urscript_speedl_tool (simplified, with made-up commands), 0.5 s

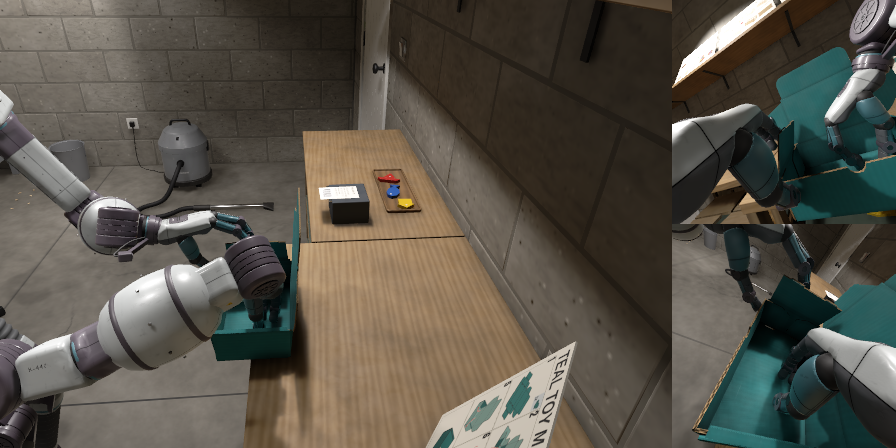R -145 685 740, -3 100 -2, 10 3 99, 25, tips 21 35 153, 30 80 154, 6 81 154. L -230 614 875, 66 75 4, -71 64 -29, 76, tips 20 -9 153, 29 -106 154, 6 -106 154. Base. Camera 1568, 1 51 86, 100 -1 0

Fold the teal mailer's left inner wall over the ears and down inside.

right: speedl(in_tool([0.000, 0.000, 0.000, 0.00, 0.00, 0.00]), a=5)
right: rq_move(183)
right: set_thumb([0.000, 0.000, 0.000])
right: set_index([0.000, 0.000, 0.000])
right: set_middle([0.000, 0.000, 0.000])
left: speedl(in_tool([0.029, 0.002, 0.022, -0.46, 0.18, 0.45]), a=5)
left: rq_move(94)
left: set_thumb([0.001, -0.003, 0.000])
left: set_index([0.002, 0.001, 0.002])
left: set_middle([0.000, 0.000, 0.000])
set_base([0.000, 0.000, 0.000])
